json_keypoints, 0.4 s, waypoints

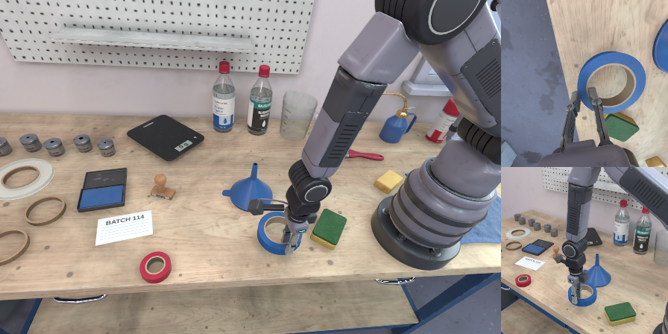R 278 237 71, 0 0 -100, 64 -77 0, 14. Camera 251 580 590, 27 -68 -68, -89 -44 9
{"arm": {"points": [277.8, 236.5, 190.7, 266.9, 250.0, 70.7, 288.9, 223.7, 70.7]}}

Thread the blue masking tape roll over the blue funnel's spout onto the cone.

{"arm": {"points": [313.7, 209.3, 270.7, 307.7, 218.7, 150.8, 319.6, 201.2, 150.7]}}
